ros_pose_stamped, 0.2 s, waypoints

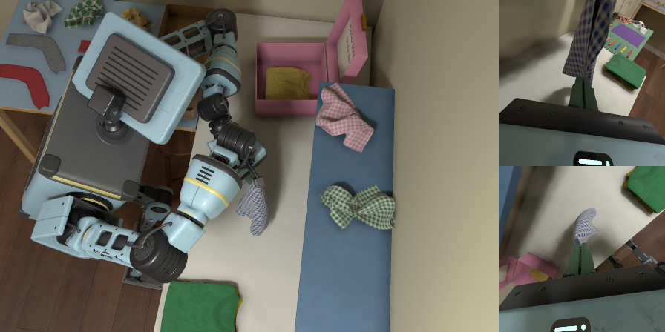R 492 -66 1143, 14 2 -99, -62 -77 -11, 2. L 454 6 1011, 48 -72 -50, -84 -55 -1, 2. Base. Camera 578 -639 2399, -7 43 -90, 99 13 -1
right_pose: {position: {x: 0.4919, y: -0.0659, z: 1.1428}, orientation: {x: -0.940, y: 0.334, z: -0.063, w: 0.036}}
right_gripper: {position: 0.0016}
left_pose: {position: {x: 0.4540, y: 0.0055, z: 1.0113}, orientation: {x: 0.760, y: -0.414, z: 0.443, w: 0.233}}
left_gripper: {position: 0.0020}
base: {forward: 0.0000, left: 0.0000, turn_left: 0.000}

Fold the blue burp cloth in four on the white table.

right_pose: {position: {x: 0.4919, y: -0.0660, z: 1.1418}, orientation: {x: -0.961, y: 0.268, z: -0.062, w: 0.033}}
right_gripper: {position: 0.0008}
left_pose: {position: {x: 0.4544, y: 0.0062, z: 1.0141}, orientation: {x: 0.754, y: -0.428, z: 0.438, w: 0.237}}
left_gripper: {position: 0.0000}
base: {forward: -0.0001, left: 0.0000, turn_left: 0.000}
